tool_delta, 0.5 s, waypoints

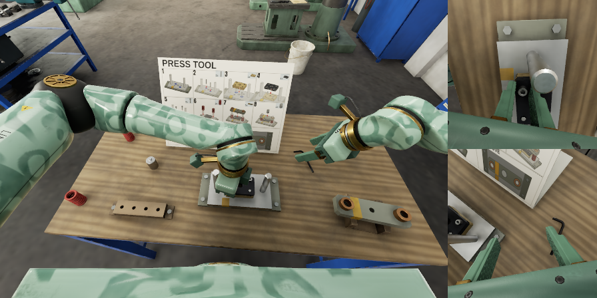R 236 409 296, -35 87 36, 71 -1 71, 70. L 19 482 213, -1 100 0, 33 0 95, 21. Base. Head 0 54. Camera 550, 0 81 59, 100 0 0

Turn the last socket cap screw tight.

R500500500 L500501501500500634479 B500500500
